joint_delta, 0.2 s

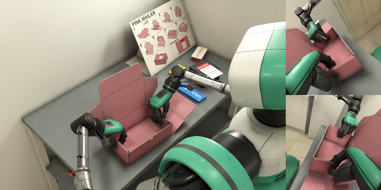R joints 33 28 -32 74 85 -82 -61, 454 -119 48, -22 18 -96, 16 98 15, 0, tips 17 40 124, 28 50 125, 7 52 124, -10 41 57, -21 42 51. L joints 44 35 -53 80 90 -69 -65, 472 98 58, -1 -7 -100, 0 100 -7, 20, tips 14 -31 124, 23 -66 125, 6 -66 125, -10 -41 61, -21 -40 56. Torso joints 378. Base. Camera -145 510 983, 55 -49 -67, -66 -75 0

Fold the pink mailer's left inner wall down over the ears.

R498500499495501498496500t500520491i492487494m499493496r500500500l500500499 L501498499496499499499499t501500500i500500500m500501500r500500502l500501501 B500500500
